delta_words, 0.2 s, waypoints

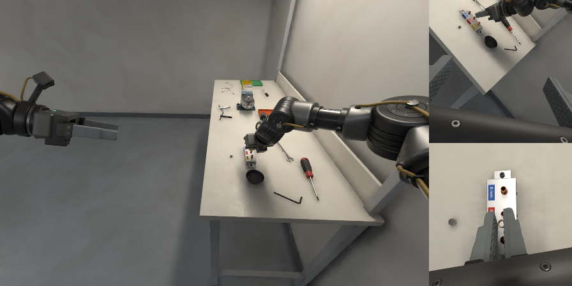R 165 478 594, -9 81 58, 99 1 15, 9. L -243 230 348, 86 40 31, 47 -37 -80, 110. Camera 543, 0 61 79, 100 0 0

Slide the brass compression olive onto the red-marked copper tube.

R right 4 down 6 away 4 tipaway 0 close 9 L right 0
